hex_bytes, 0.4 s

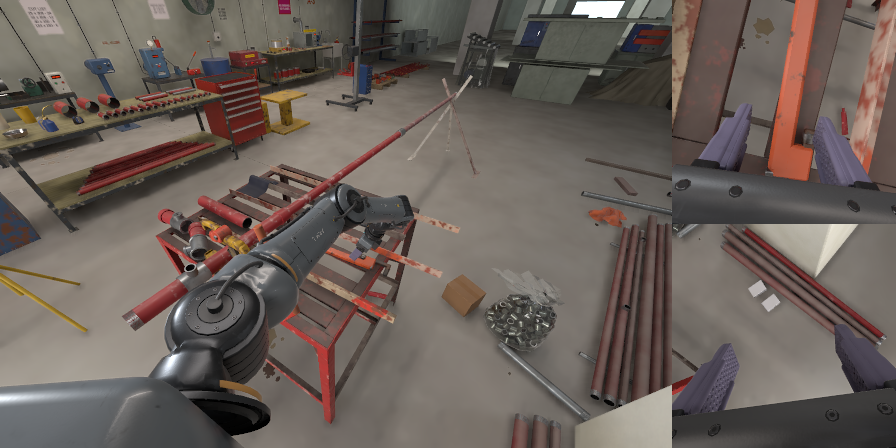R 279 513 -254, 43 90 10, 22 0 -98, 94. L 84 724 700, -37 91 20, 47 0 88, 61. Base. Head 86 40. Camera 802, 0 64 77, 100 0 0

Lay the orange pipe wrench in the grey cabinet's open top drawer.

8008008008008008000008098449C17FA8018175A4800800800800800
